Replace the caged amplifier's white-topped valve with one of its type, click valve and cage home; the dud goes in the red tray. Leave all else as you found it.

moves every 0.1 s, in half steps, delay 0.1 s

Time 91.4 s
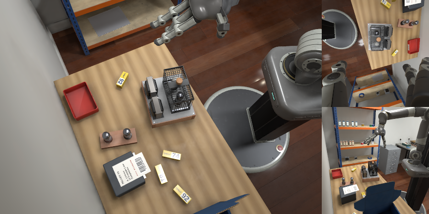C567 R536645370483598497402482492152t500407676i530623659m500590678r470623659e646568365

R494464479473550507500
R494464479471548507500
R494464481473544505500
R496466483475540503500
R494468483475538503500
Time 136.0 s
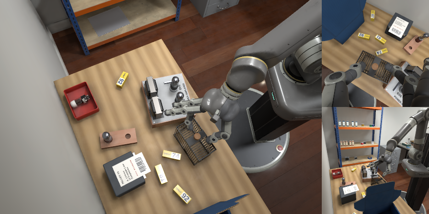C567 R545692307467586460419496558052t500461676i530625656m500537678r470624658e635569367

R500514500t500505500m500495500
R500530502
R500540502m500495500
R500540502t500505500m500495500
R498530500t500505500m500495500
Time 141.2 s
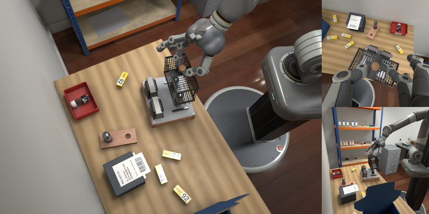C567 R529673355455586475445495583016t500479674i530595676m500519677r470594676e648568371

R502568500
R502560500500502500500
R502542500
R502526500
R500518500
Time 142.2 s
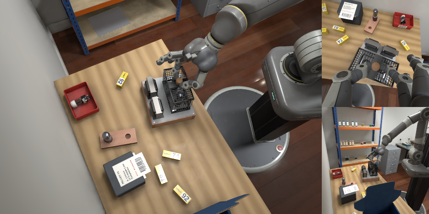C567 R530690355454586476446494584016t500480674i530595676m500519677r470594676e638568371

hold
R500514500500500500500
R500520500
R502526500
R500532500
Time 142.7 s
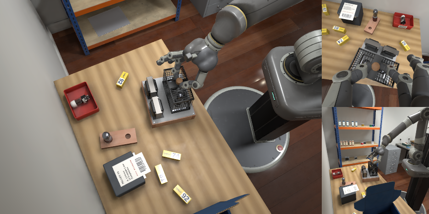C567 R530690355454585475446495584016t500480674i530595676m500519677r470594676e637568371

R500538500
R500542500
R500542500
R500540500
R500532500
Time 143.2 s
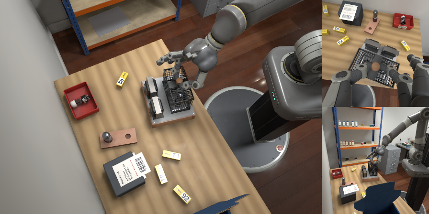C567 R530690355453585475446496584016t500480673i530595676m500519677r470594676e636568371

R500522500
R500514498
R500508500
R502506500
hold
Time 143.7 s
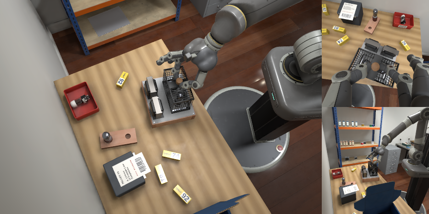C567 R529690355454585476446495584016t500479673i530595676m500518677r470594676e638568371

hold
R500500500
R502494500
hold
R502494500
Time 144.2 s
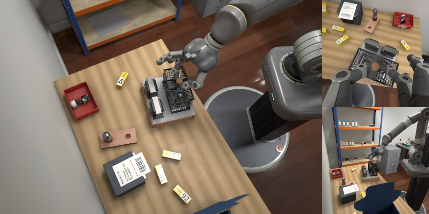C567 R529690355454586476446494584016t500479674i530595676m500518677r470594676e638568371

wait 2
R500496498t500517494m500473488
R500498498t500501500m500499500
Rt500498500m500501500
R500498498t500498500m500502500
R500482500t500497499m500502499
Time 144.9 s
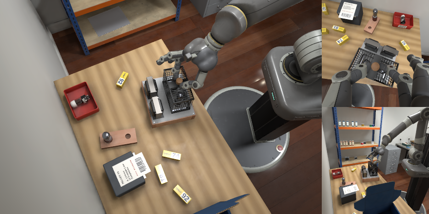C567 R530690355454586476446494584021t500477674i530595676m500521678r470594676e638568371

R502460500t500491500i500509496m500509499r500509496
R506434503t500482501i500517491m500519500r500517491
R507416507t500474502i500517490m500525501r500520488
R515410512t500477501i500516489m500522500r500516490
R521410514t500485500i500515489m500514500r500515489
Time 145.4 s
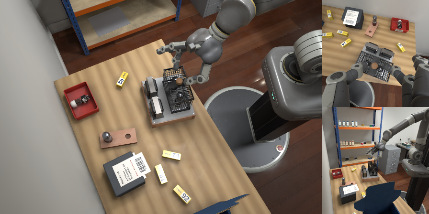C567 R531673356454586476446494584060t500458676i530610668m500541678r470611667e652568371

R523420515t500493500r500510492
R519436512i500507494r500507494
R511456507
R506474505
R502488502
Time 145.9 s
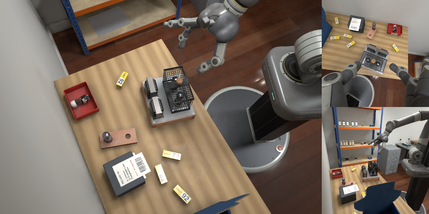C567 R536655359454586476446494584079t500448676i530624658m500551678r470624657e663570371

Ri500501499
hold
hold
hold
hold
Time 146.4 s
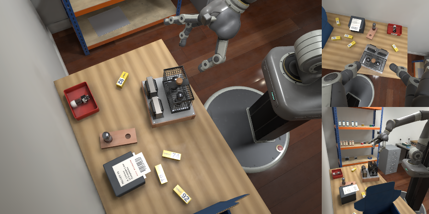C567 R536655359454586476446494584080t500448676i530624657m500551678r470625657e663570371

hold
hold
hold
hold
hold
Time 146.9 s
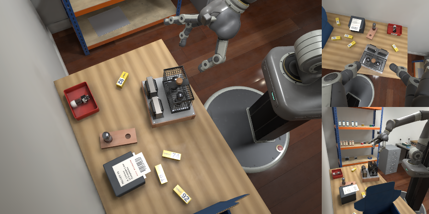C567 R536655359454586476446494584080t500448676i530624657m500551678r470625657e663570371

done
